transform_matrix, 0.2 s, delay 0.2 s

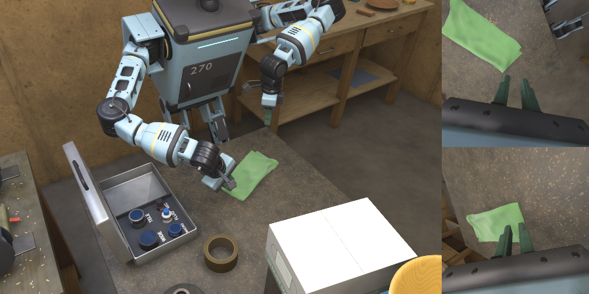R 548 -185 71, -7 47 -88, 27 -84 -47, 14. L 423 49 175, 0 0 -100, -72 69 0, 22. Base. Camera 1238 -627 930, -66 39 -65, 51 86 0
right matrix: 0.960 0.273 -0.065 0.548 0.271 -0.840 0.470 -0.185 0.074 -0.469 -0.880 0.071; gripper: 0.014
left matrix: -0.692 -0.722 0.004 0.423 -0.722 0.692 -0.001 0.049 -0.002 -0.003 -1.000 0.175; gripper: 0.022
base: 0.000 0.000 0.000

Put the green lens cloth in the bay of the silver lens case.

right matrix: 0.938 0.341 0.062 0.530 0.318 -0.919 0.234 -0.180 0.137 -0.200 -0.970 0.096
left matrix: -0.692 -0.722 0.003 0.423 -0.722 0.692 -0.001 0.049 -0.002 -0.003 -1.000 0.174
